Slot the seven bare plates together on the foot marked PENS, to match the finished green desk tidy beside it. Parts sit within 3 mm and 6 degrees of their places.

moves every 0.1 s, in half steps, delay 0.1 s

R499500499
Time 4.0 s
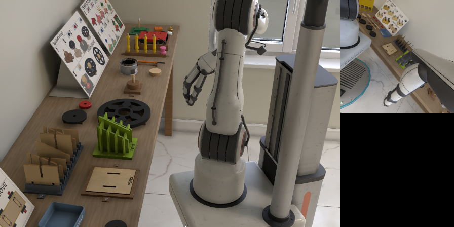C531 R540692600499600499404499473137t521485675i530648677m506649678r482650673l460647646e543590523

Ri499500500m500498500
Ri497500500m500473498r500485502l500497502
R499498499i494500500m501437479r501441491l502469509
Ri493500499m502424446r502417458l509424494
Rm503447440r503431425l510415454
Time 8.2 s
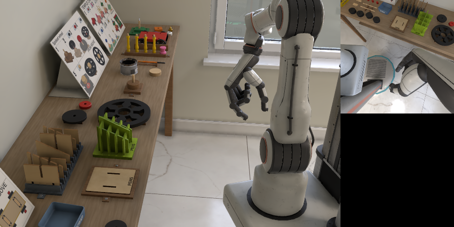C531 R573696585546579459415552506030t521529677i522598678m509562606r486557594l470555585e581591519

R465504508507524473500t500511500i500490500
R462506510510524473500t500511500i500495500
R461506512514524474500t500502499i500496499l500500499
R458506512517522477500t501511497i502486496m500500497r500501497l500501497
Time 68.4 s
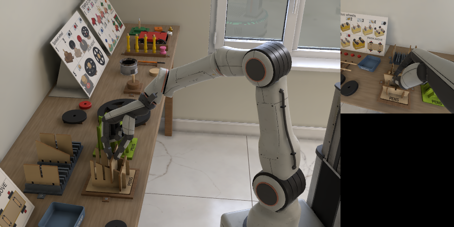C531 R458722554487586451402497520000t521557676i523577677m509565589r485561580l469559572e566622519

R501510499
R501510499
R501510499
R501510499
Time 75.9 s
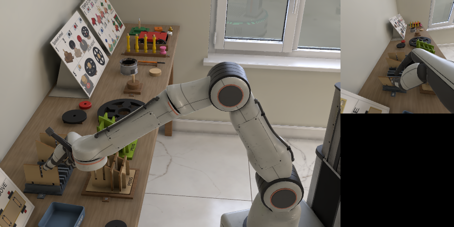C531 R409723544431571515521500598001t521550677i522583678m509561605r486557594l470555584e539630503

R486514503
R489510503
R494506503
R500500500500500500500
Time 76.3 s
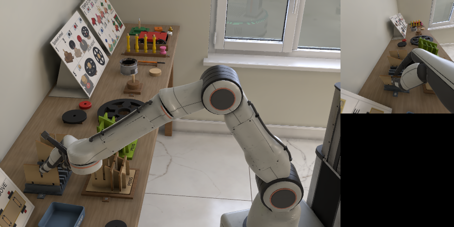C531 R405727545431571515521500598001t521550677i522583678m509561605r486557594l470555584e535633503

hold
hold
R501498501t500503500i500497500
Rt500506500i501495500
Ri501495500
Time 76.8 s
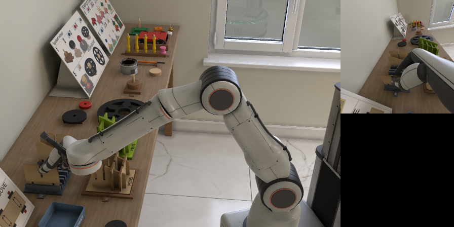C531 R405727545431571515521500598000t522551677i523581678m509561605r486557594l470555584e535633503

Rt500505500i501495500
Rt500505498i501494498
Rt502518493i503482493m500500496r500501497l500501497
Rt503529488i505472487m500499495r500500496l501500496
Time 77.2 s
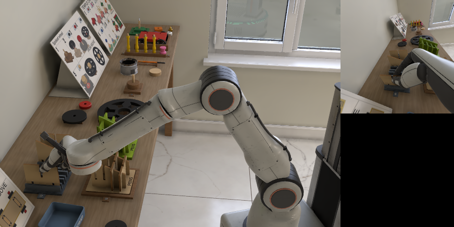C531 R405727545431571515521500598000t522555677i523578678m509561605r486557594l470555584e535633503

Rt504532486i506469485r500500496l501501496
R503494500t504532486i506469485m500500495r500500496l501501496
R503478500m500500495r500500496
R503458500r500501496l500501497
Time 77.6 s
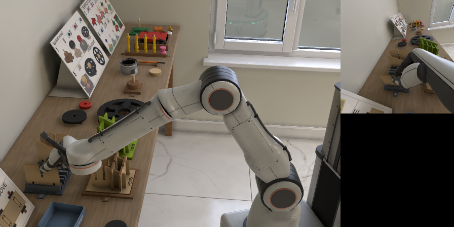C531 R405726545431571515521500598000t521556676i523577678m509561599r486557588l470557579e536632503

R501442501500494497500m500500496r500501496l500501497
R504436504500486494500m500500496r500501496l500501497
R511432508498478490500
R520432511497470486500m500501496r500501497l500501497
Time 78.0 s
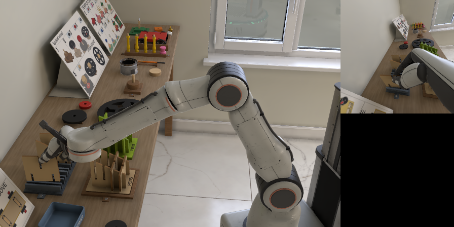C531 R405715545432573510514499599000t521556676i523577678m509561593r486558583l470558575e543628504

R524436512500466483500
R530444515500466483500m500501497r499502498l500501498
R533454515501466484500m500502498r499502498
R536460518501464484500
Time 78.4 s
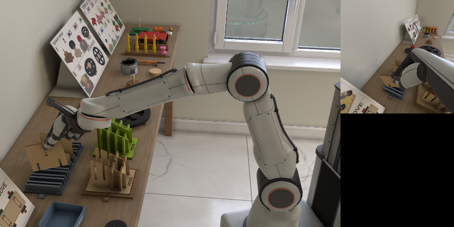C531 R411703547441581494490500599000t521556676i523577678m509563590r486559580l469559572e556623507

R538466518503464486500
R541470518503464489500
R541476515503464491500
R540480516503466494500
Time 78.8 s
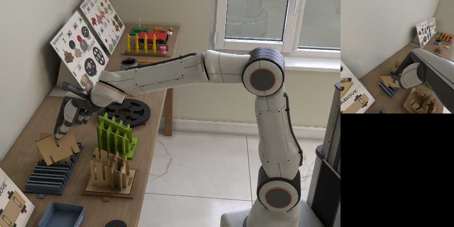C531 R418697550451586483467500594000t521556676i523577678m509564589r486560580l469559572e563621508

R540484516503468497500
R538488515501470499500
R537490516500470500500
R536494515499470501500
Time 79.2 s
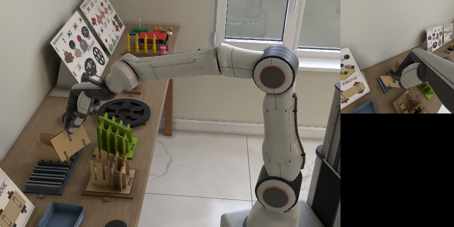C531 R427694552459587473445500584000t521556676i523577678m509564589r486560580l469559572e570620508

R537496514496470501500
R537498514494472503500
R537500516492470506500
R538504515490468507500
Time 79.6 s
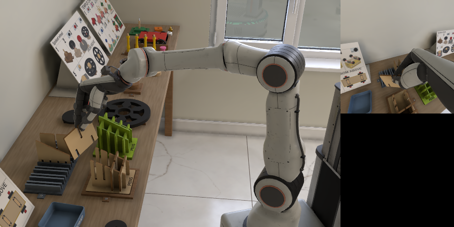C531 R435693555465586463428500570000t521556676i523577678m509564589r486560580l469559572e573620509

R540506516489466509500
R540510516486464509500
R537512516485464507500
R534516517483464506500
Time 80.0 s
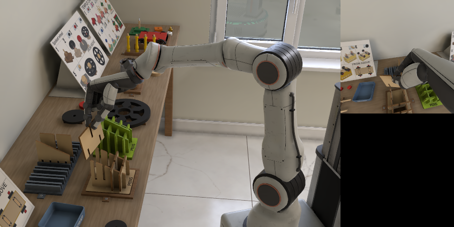C531 R443694558470580449413500550000t521556676i523577678m509564589r486560580l469559572e570621513

R531520514483466506500
R526524511483470506500
R520524508486474503500
R513524504492482500500
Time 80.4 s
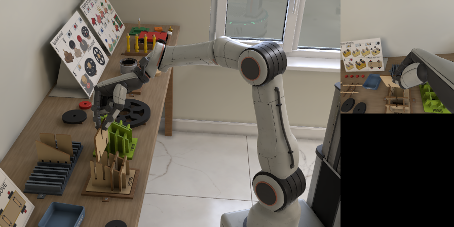C531 R451698561481572433403499526000t521556676i523577678m509564589r486560580l469559572e561625527

R507522501
hold
R503502497499498499500
hold
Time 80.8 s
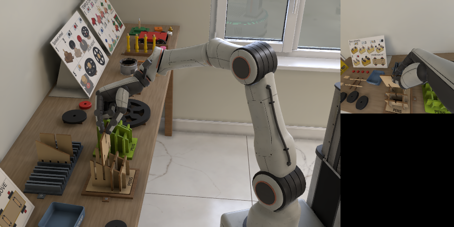C531 R452701561485570430402500520000t521556676i523577678m509564589r486560580l469559572e559626530

R500500497500500500500
R500498497
hold
hold
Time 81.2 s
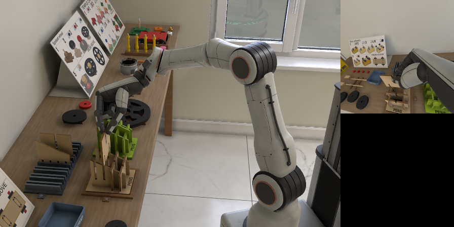C531 R452701561486570430402500520000t521556676i523577678m509564589r486560580l469559572e559626530

hold
hold
hold
hold
R500500497
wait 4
R501500499499502501500
R501504499
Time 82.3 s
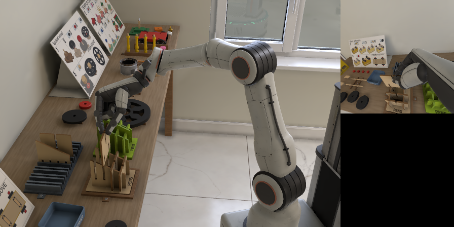C531 R452701561485570430402500520000t521556676i523577678m509564589r486560580l469559572e559626530

R501506499499502501500
R500506497499502501500
R500506497
R501508499
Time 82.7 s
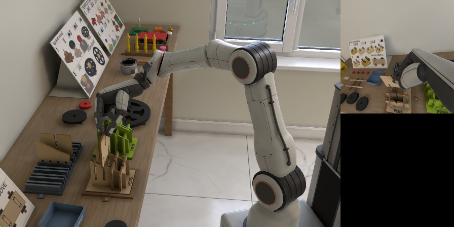C531 R452703561484569429402499522000t521556676i523577678m509564589r486560580l469559572e559626530

R501510499
R501510499
R501510499
R501510499
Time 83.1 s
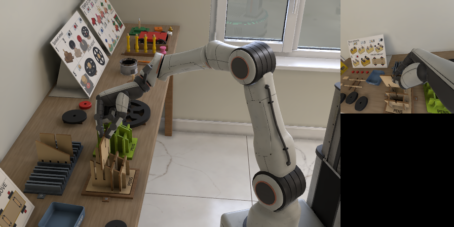C531 R452705561484569429402499522000t521556676i523577678m509564589r486560580l469559572e558627530

R501510499
R501510499
R501510499
R501510499
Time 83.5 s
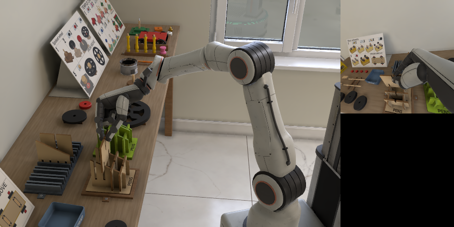C531 R452708561484569429402499522000t521556676i523577678m509564589r486560580l469559572e558627531

R501510499
R501508499
hold
hold
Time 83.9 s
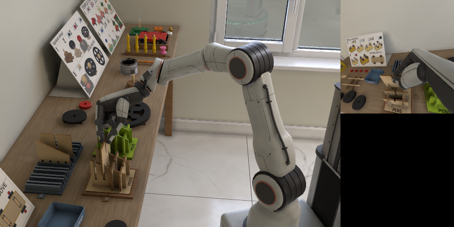C531 R452710561484569429402499522000t521556676i523577678m509564589r486560579l469559572e557627532

hold
hold
hold
Rt505531487r500501499
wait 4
R500502497
R500506497
R501510499
R503510500
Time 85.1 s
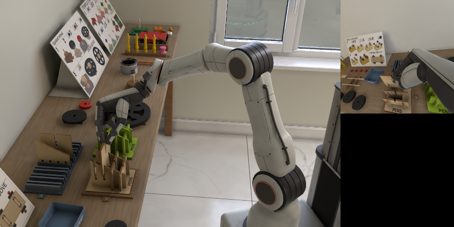C531 R451711561484569429402499522000t522556676i523577678m509564589r486561579l469559572e557628532

R503510500
R501510499
R501510499
R501510499
